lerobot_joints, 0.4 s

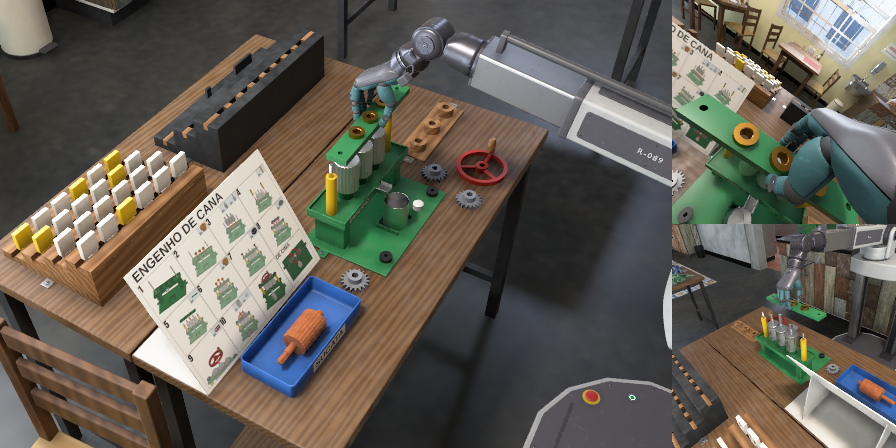R joints 2 98 169 9 -62 -3, 802 18 323, -1 12 -99, 100 2 0, 40, tips 15 18 122, 21 73 123, 4 73 123, -13 73 120, -28 69 108. Torso joints 707. Base. Camera 215 1208 1324, 35 -62 -70, -87 -49 0
{"j1.pos": 2.2, "j2.pos": 98.3, "j3.pos": 169.5, "j4.pos": 8.7, "j5.pos": -61.9, "j6.pos": -2.7, "grip.pos": 43, "thumb_x.pos": 14.7, "thumb_y.pos": 18.1, "thumb_z.pos": 122.0, "index_x.pos": 20.6, "index_y.pos": 73.2, "index_z.pos": 122.9, "middle_x.pos": 3.7, "middle_y.pos": 73.2, "middle_z.pos": 123.3, "ring_x.pos": -12.7, "ring_y.pos": 73.0, "ring_z.pos": 119.5, "little_x.pos": -27.5, "little_y.pos": 69.4, "little_z.pos": 108.1, "t1.pos": 707.4, "forward.pos": 0.0, "left.pos": 0.0, "turn_left.pos": 0.0}

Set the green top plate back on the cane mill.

{"j1.pos": 5.4, "j2.pos": 97.0, "j3.pos": 209.8, "j4.pos": 11.2, "j5.pos": -61.2, "j6.pos": -7.0, "grip.pos": 27, "thumb_x.pos": 16.1, "thumb_y.pos": 52.1, "thumb_z.pos": 110.1, "index_x.pos": 20.3, "index_y.pos": 54.1, "index_z.pos": 118.9, "middle_x.pos": 3.9, "middle_y.pos": 61.1, "middle_z.pos": 119.8, "ring_x.pos": -11.8, "ring_y.pos": 68.5, "ring_z.pos": 118.7, "little_x.pos": -27.5, "little_y.pos": 69.3, "little_z.pos": 108.1, "t1.pos": 707.7, "forward.pos": 0.0, "left.pos": 0.0, "turn_left.pos": 0.0}
